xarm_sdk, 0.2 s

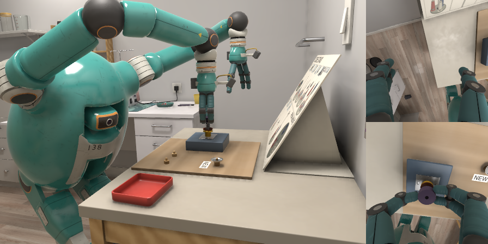R 474 110 83, -1 1 -100, 47 -88 -1, 25, tips 0 -24 130, 12 19 131, -12 18 131. L 444 392 160, 0 0 -100, 0 -100 0, 126, tips 0 75 145, 12 -74 147, -12 -74 147. Camera 918 -644 266, -57 80 -20, 82 57 -4
right.set_servo_cartesian([474.3, 110.3, 83.2, -179.6, 0.1, 28.0])
right.set_gripper_position(168)
right.move_thumb(0.0, -23.5, 129.8)
right.move_index(11.5, 18.6, 130.9)
right.move_middle(-11.5, 18.3, 131.0)
left.set_servo_cartesian([444.1, 392.5, 160.4, 180.0, 0.0, 0.0])
left.set_gripper_position(850)
left.move_thumb(0.0, 75.1, 145.4)
left.move_index(11.5, -74.1, 146.5)
left.move_middle(-11.5, -74.1, 146.5)

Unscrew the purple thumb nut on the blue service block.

right.set_servo_cartesian([474.2, 110.4, 83.1, -179.4, -0.4, 58.0])
right.set_gripper_position(54)
right.move_thumb(0.0, -17.4, 127.0)
right.move_index(11.5, 15.1, 128.4)
right.move_middle(-11.5, 15.3, 128.4)
left.set_servo_cartesian([444.0, 392.9, 160.5, 180.0, 0.0, 0.0])
